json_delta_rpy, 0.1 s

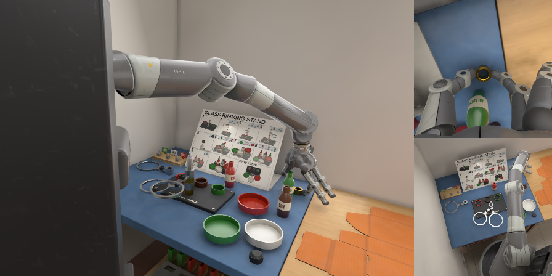R 318 -750 25, 8 -15 -99, -89 -46 0, 32, tips 0 -28 176, 30 122 160, 0 27 178, -30 124 157. Base. Camera -484 -128 499, 92 -26 -29, -26 -96 5

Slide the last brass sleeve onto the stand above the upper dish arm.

{"arm": {"position": {"x": 0.0, "y": -0.1, "z": 1.0}, "grip": 0.11, "thumb": {"thumb_x": 0.0, "thumb_y": 3.3, "thumb_z": -2.2}, "index": {"index_x": 0.0, "index_y": -2.4, "index_z": 2.4}, "middle": {"middle_x": 0.0, "middle_y": -5.1, "middle_z": -1.8}, "ring": {"ring_x": 0.0, "ring_y": -3.9, "ring_z": 3.3}}}
